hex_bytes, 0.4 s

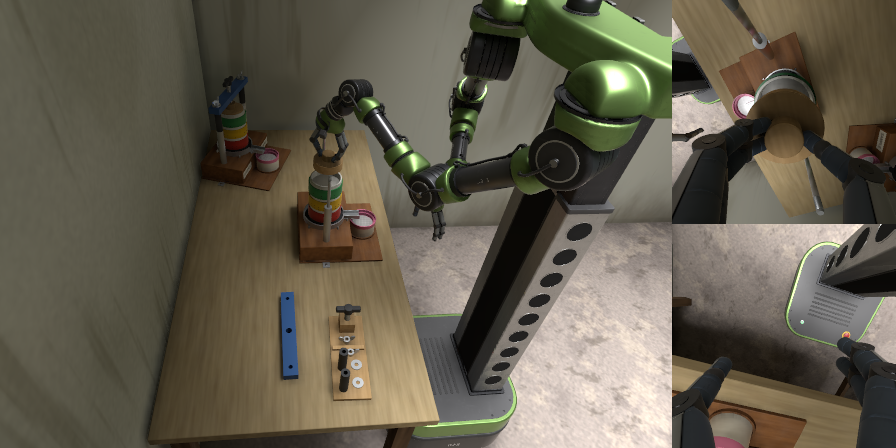R 380 1060 1167, 0 100 0, 46 0 -89, 115, tips 0 -67 145, 12 65 147, -12 65 147. L 24 803 1190, 0 100 0, -93 0 37, 31, tips 0 26 145, 12 -22 147, -12 -22 146. Base. Camera 1135, 4 68 73, 100 -6 0

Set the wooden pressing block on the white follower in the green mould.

80080080080080080015E8008008008008008008008008008417F694F82381B801DF0800800800800800800800800800800800800
